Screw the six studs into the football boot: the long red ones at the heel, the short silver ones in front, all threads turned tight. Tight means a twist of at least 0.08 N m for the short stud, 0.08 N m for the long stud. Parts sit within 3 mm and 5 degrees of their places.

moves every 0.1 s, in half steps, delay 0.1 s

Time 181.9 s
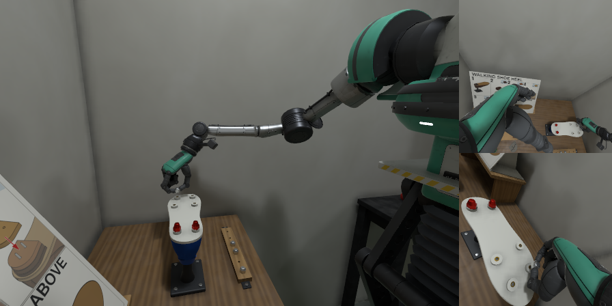C514 R456576421500600502422501437004t518534606i518562607m506544565r490542558l478541553e556520438 L490460306486568572585471543096t515512623i521394624m504394625r487393622l472396602e557491253

Rm500500501r500500501l501499501
Rm500500502r500500502
Rl501499502
R498504501m500500502
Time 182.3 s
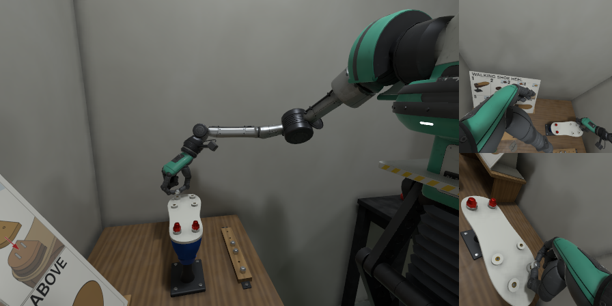C514 R456577421500600502422501437004t518533606i518562607m506544566r490542559l479540553e556520438 L490460306486568572585471543096t515512623i521394624m504394625r487393622l472396602e557491253

R499508503
R500510500
R500508500
R500506500
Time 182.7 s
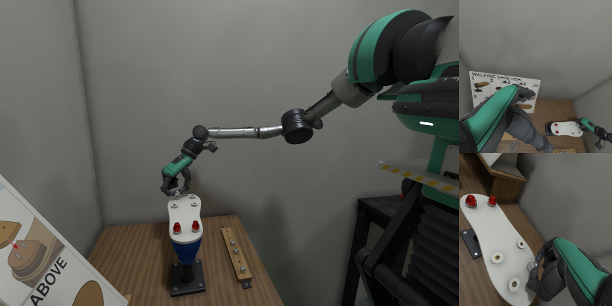C514 R456579421500600502422501437004t518533606i518562607m506544568r490542560l479540555e556521437 L490460306486568572585471543096t515512623i521394624m504394625r487393622l472396602e557491253

R500504500500504500500
R502502499500524500500
R502502499500550500500e533520504
R503502501500576500500e541538488
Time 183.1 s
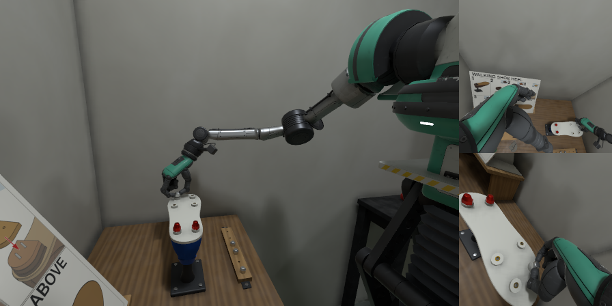C514 R456580421500600502418501443005t518533606i518562607m506544568r490542560l479540555e558522438 L490460306486568572585471543096t515512623i521394624m504394625r487393622l472396602e557491253

R503500501500594500500
R502500499500604500500e524546453
R502502499502610499500t500503499i500497499
R502502499502612499500t500504499m500500499r500500499l500500499
